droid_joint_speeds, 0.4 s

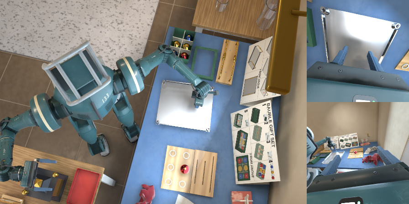R joints -29 41 52 128 -47 72 -58, 310 -300 406, 48 88 -7, 88 -48 6, 110. L joints -37 44 44 111 -125 99 39, 219 539 117, 0 1 -100, 79 -61 0, 60. Torso joints 456. Base. Camera 623 63 1802, -29 14 -95, 44 90 0

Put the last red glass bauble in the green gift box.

[0.00, 0.00, 0.00, 0.00, 0.00, 0.00, 0.00, 0.00, 0.71, 0.40, -0.93, -0.13, 0.04, -0.07, 0.08, 0.46, 0.001, 0.000, 0.000, 0.000]
